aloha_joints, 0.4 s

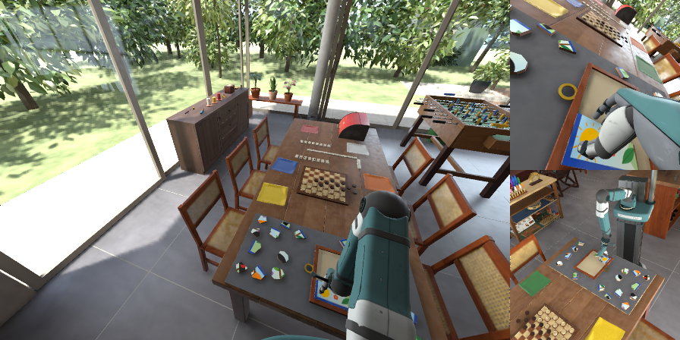R joints 17 62 129 -37 17, 416 -87 811, -11 21 -97, 84 -50 -20, 32, tips 15 15 124, 15 78 125, 6 44 74. Torso joints 778. Base. Camera 27 183 1744, 79 9 -61, 11 -99 0
[0.305, 1.076, 2.250, -0.640, 0.288, 0.33, 0.015, 0.015, 0.124, 0.015, 0.078, 0.125, 0.006, 0.044, 0.074, 0.778, 0.000, 0.000, 0.000]

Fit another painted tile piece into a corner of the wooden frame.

[0.362, 1.039, 2.187, -0.620, 0.410, 0.37, 0.015, 0.012, 0.124, 0.016, 0.082, 0.125, 0.006, 0.044, 0.074, 0.778, 0.000, 0.000, 0.000]
